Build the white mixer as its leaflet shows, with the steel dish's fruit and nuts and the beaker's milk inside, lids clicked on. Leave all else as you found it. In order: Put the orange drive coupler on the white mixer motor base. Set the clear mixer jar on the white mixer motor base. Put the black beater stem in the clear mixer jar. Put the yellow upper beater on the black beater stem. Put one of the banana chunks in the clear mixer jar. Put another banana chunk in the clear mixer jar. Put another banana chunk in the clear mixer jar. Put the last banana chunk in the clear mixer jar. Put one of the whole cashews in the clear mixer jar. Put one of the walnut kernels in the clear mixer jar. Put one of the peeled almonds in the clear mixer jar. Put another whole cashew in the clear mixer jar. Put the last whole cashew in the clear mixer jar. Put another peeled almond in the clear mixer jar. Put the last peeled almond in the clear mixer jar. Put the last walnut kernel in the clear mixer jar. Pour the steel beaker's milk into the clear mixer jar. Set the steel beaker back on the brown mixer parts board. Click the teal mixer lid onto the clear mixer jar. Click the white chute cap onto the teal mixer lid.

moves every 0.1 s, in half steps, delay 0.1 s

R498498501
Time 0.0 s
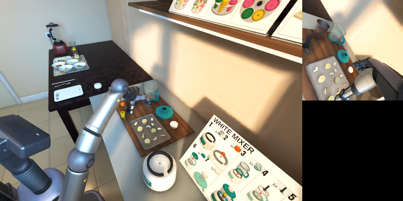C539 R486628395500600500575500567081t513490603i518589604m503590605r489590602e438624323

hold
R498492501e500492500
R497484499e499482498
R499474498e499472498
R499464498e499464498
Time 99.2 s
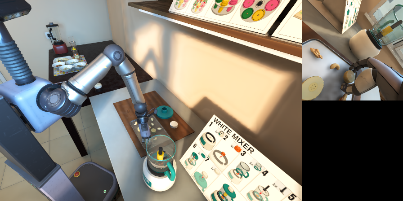C539 R495676379499600500521500402035t513515605i520563605m506563606r492534555e461563407

R498498500500496500500t500504500i500495500m500494500
R498498500500496500500t500504500i500496500m500494500
R498498500500496500500t500504500i500496500m500494500
R498498500500496500500t500505500i500496500m500493499
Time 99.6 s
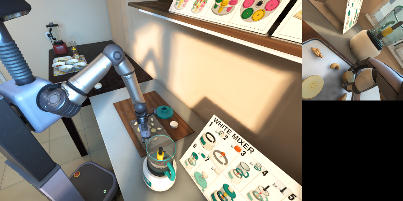C539 R495676379499600500524500403027t513518605i520558605m506558606r492534555e461563408

R498498500500496500500i500495500m500493499
R498498500500496498500t500502500i500495500m500493499
R498500502500496498500i500494500m499498499
R498500502i500494500
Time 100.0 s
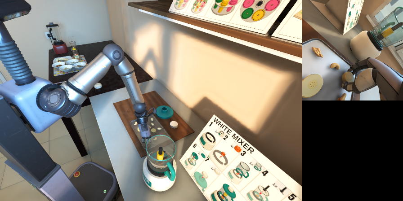C539 R495676379500600500525500403026t513516605i520555606m506555607r492534555e460563408

R498500500500498500500i500493499
hold
Rt500509498i499495498m500496498
Rt501514497i498493498m500494498r500500498
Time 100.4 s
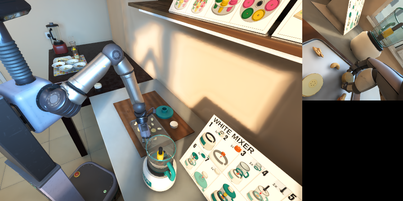C539 R495676379500600500527500404026t513516605i521553606m505555606r492534555e460563409

Rt501517496i498492497m500493497
Rr500500497
R498496500m500494498
R498486500r500500498
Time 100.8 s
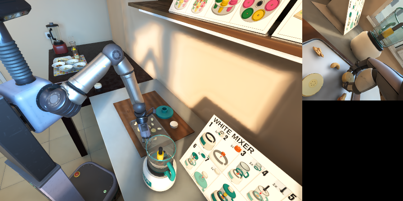C539 R495676379500600500527500404022t512518605i520552606m505554605r492534552e460563409

R498470500r500500498
R500448500500502500500r500500498e486456479
R500430500500506500500r500500498e481440466
R502408498500512500500r500500498e474426450
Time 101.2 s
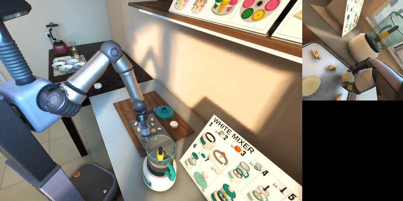C539 R495669379500600500526500403022t512519604i520552606m505554605r492534550e458557406

R506390495500516500500r500501498e469418433
R513376489500520500500r500501498e464416421
R519368484500524500500e462424419
R530366478500526500500r500501499e464436421
